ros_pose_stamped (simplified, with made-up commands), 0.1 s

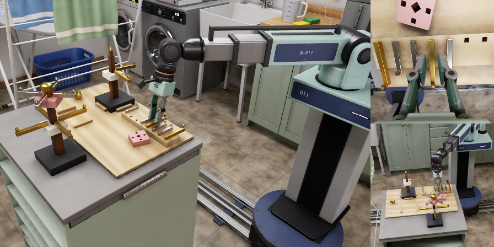R 623 -351 62, 26 0 -96, 0 -100 0, 20. Base. Camera 1222 390 635, -60 -60 -53, -72 69 4
pose: {position: {x: 0.6232, y: -0.3508, z: 0.0619}, orientation: {x: -0.991, y: 0.000, z: -0.134, w: 0.002}}
gripper: {position: 0.0199}
base: {forward: 0.0000, left: 0.0000, turn_left: 0.000}

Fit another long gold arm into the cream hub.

pose: {position: {x: 0.6238, y: -0.3507, z: 0.0503}, orientation: {x: -0.991, y: -0.001, z: -0.134, w: 0.003}}
